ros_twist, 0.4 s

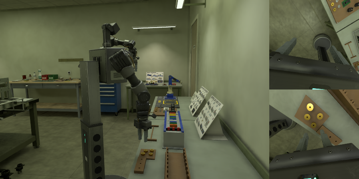R -3 -577 117, 0 0 -100, 16 -99 0, 39. L 521 361 479, 0 0 -100, 0 -100 0, 110. Base. Camera -685 -1577 605, 53 84 -15, 84 -54 -2

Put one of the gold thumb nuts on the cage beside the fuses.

right_twist: {linear: {x: 0.001, y: 0.001, z: -0.135}, angular: {x: 0.00, y: 0.00, z: 0.00}}
right_gripper: {position: 0.039}
left_twist: {linear: {x: 0.000, y: -0.001, z: 0.000}, angular: {x: 0.00, y: 0.00, z: 0.00}}
left_gripper: {position: 0.110}
cmd_vel: {linear: {x: 0.000, y: 0.000}, angular: {z: -0.002}}
